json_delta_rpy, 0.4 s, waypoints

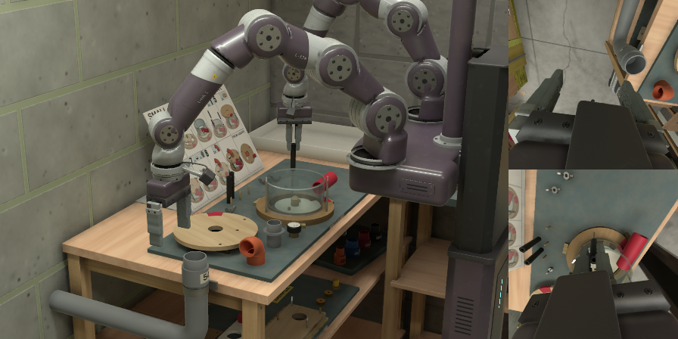R 432 -172 172, 6 -9 -99, -87 -50 0, 13. L 398 504 179, 0 0 -100, 0 -100 0, 94. Base. Camera -494 1801 876, 44 -83 -34, -88 -47 0

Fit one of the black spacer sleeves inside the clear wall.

{"right": {"position": {"x": -0.1, "y": 0.5, "z": -50.1}, "rotation": {"roll": 0.0, "pitch": -0.1, "yaw": 0.0}, "grip": 0.00}, "left": {"position": {"x": 0.2, "y": 0.0, "z": -0.1}, "rotation": {"roll": 0.1, "pitch": 0.0, "yaw": 0.0}}, "base": {"forward": -0.1, "left": 0.1, "turn_left": 0.0}}
